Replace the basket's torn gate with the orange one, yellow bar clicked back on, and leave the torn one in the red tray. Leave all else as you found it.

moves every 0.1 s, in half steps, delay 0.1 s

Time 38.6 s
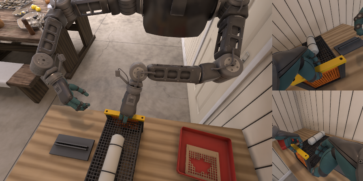C552 R439631338560579512520500402046t515516624i524577625m506577625r490541566e407576443 L482646327481598505517498599016t514468624i524438624m506437625r490458557e587603354

L502530501m499518492e498498499
L502534501t506461480m499518491e500502500
L502536501
hold
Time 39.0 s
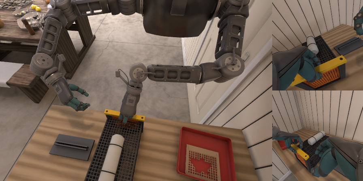C552 R439632338560579512520500402046t515516624i524577625m506577625r490541566e407576443 L481646326480598505517499599015t513470624i524440624m505439623r490457556e587601354

hold
L503526502
L503520502
L503508502
L503498502
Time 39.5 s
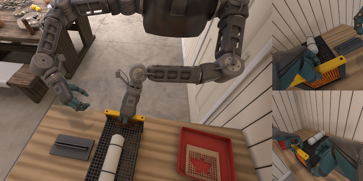C552 R439631338560579512520500402046t515516624i524577625m506577625r490541566e407577443 L481647326480598505517499598015t513470624i524440624m505439623r490457556e587601353

L503492502
L502488501
hold
L497492500
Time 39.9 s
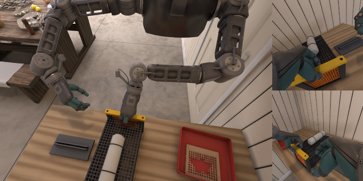C552 R439631338560579512520500402046t515516624i524577625m506577625r490541566e407577443 L482645326481598505517498599016t513470624i524439624m505438624r490457556e587601353

hold
hold
L500498500t505468487i497513495m500514494
L500500500t501489497i499504498m500505498
Lt500501500i500499500m500499500
